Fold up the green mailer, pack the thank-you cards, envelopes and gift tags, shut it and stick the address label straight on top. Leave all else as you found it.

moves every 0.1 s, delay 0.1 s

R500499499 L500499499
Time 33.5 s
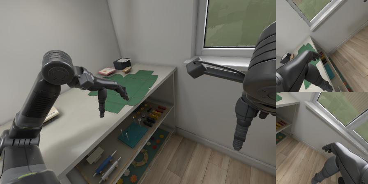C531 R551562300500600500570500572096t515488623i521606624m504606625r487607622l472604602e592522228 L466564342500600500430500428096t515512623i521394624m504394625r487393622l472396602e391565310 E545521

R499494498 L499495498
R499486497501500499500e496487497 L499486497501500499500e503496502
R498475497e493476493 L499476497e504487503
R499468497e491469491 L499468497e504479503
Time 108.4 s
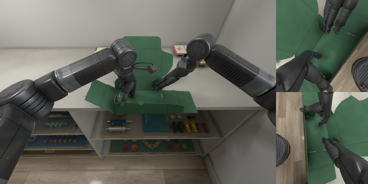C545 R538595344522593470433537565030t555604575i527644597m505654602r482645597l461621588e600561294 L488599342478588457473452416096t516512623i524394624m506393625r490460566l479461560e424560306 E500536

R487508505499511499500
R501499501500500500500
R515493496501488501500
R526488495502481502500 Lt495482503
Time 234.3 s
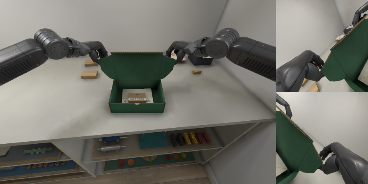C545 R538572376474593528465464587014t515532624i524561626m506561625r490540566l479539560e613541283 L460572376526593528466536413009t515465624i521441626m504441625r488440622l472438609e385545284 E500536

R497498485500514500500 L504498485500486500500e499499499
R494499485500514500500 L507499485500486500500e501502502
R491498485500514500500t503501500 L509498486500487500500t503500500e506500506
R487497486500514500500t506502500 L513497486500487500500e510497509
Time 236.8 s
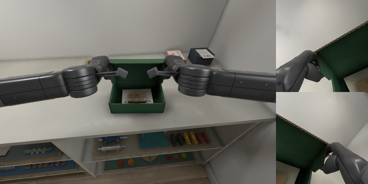C545 R528575357490587549508452587015t514533625i523565626m506561625r490540566l479539560e607542288 L470576356509587549509548413011t515466624i521437626m504441625r488440622l472438609e391547289 E500536

R497513482498498500500i501494499 L503512482498502500500t501487496i500509498m500503499
R497514482496496500500i500496499m500499500 L503513483496504500500t501491497
R497514483494493501500t501505499i500496499m500497499r500500499l500500499 L502513484494507498500t501496499
R498515485491490503500t501511497i499494498m500494497r500500497l500500497 L502514485491510497500t500501501
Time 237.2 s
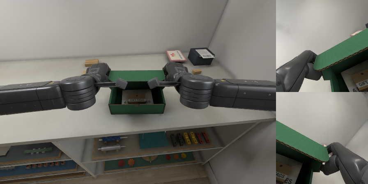C545 R529579351489587548508453588015t515532624i523562626m506561626r490540566l479539560e609545287 L470580350510587548508547412000t516454621i520442625m504444624r488440622l472438609e389549288 E500536

R499515486489488504500t501514496i499492497m500493497l501500497e516501485 L501514486490512496500t500503501i501503499m500499500
R499515487488486504500t501510497i500493498m500496498r500500497e516500484 L502515487489513496500t499511503i501498501m500496501e484499484
R499516488488486504500t499491503i502503501m500506502r500500502l500500502e514500485 L502515489489514496500
R499517490489486504500l500500502 L502515490489514496500i501497501m500498501
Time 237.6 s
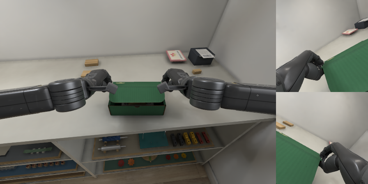C545 R529584345480591535498464593000t516544620i522556623m506554623r491540563l479539557e615545281 L470585345519591536499537407000t515458622i520443624m504443624r488440622l472438609e383550282 E500536

R498514492491489503500i503507502 L502513492491511496500
R496508495494493502500r499500501l500500501 Li502498501
Ri503505502 L504504497497503499500t500502501
R495503497r500500501 Lt500504501i502500500
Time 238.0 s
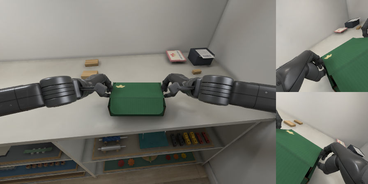C545 R530589343473594522487473596011t515534624i523560625m506561625r490540565l479539559e619546277 L469589343527594523488527404007t515462623i520439626m504441625r488440622l472438609e379550278 E500536

Ri503505502 Lt499505502i502501500
R494501497500499500500t499497501 L505502498500501500500
R493495500504503498500 L506496500505497501500t499506502
R492488503509508497500i503506502 L507489503509491503500t498507502i502501500
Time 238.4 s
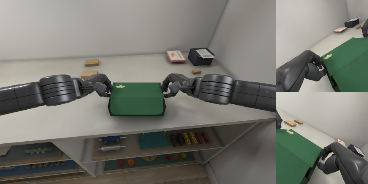C545 R530589343473594522488474596012t515533624i523560625m506561625r490540566l479539559e619546277 L469589343527594522488526404007t516462624i521440626m504441625r488440622l472438609e379550278 E500536

R492482507512512496500t500501500 L508483507512488505500
R493480509513513496500t500501500 L507480509513487505500t500499500
R496482509512512496500i503507501 L504482509512489504500
R500485509510510496500 L499485508509491504500t501497499i501496501
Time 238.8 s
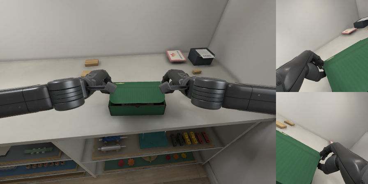C545 R529583347483590540502460592014t515532625i524561626m506561625r490540566l479539559e612545284 L469583347516590540503540409010t515468625i521444625m504441625r488440622l472438609e386550285 E500536

R507489506506506497500e495496504 L493490506506494503500i501496501
R515492504i501502500e507495493 L484493503i501497500
R528490502501501499500i499498500e520495480 L472491501i499499500e480494479
R534486501500499499500i498496499e525495472 L466484499i499501500
